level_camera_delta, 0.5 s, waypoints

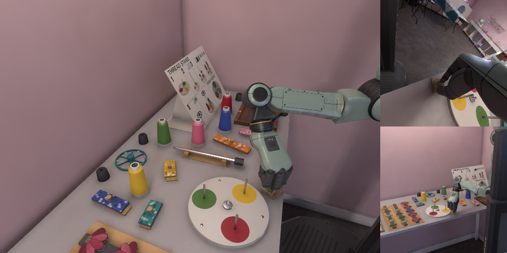R 228 508 455, 0 100 0, 23 0 -97, 3, tips 20 39 149, 22 70 151, 8 52 89, -14 48 80. Base. Camera 1363, -2 55 84, 100 3 0

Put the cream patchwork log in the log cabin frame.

R500482500500500500497t501506498i501493497m500500493r500500494
